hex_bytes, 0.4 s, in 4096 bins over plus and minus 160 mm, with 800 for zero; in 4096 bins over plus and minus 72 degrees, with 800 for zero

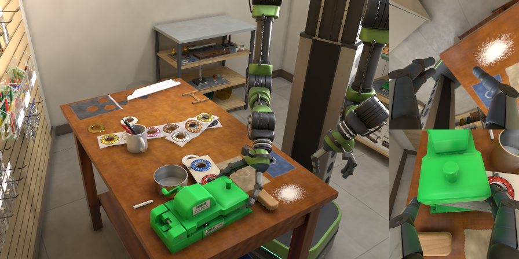R 140 767 879, -59 71 -40, -57 -1 82, 126, tips 0 -73 144, 12 72 147, -12 71 147. L 451 734 929, 0 100 0, -99 0 12, 70, tips 0 44 144, 12 -43 145, -12 -43 145. Base. Camera 827, 1 53 85, 100 -1 0

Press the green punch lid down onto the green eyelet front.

8008008008008008000008007BA7ED80083A7F28008727C480080080080080080072C800800800800800800800800800800800800
